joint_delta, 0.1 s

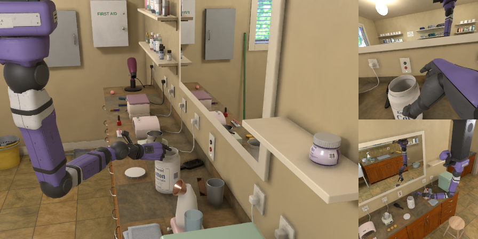R joints 36 3 91 29 -23 49, 409 -425 230, 70 -35 -63, -23 -94 26, 63, tips 15 -8 122, 16 103 119, 7 37 87, -9 31 78, -18 32 70. Torso joints 602. Base. Camera -1029 -188 925, 91 -21 -35, -23 -97 0

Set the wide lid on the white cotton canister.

R526417557400566443502t500499500i500501500m500500500r500500500l501500500
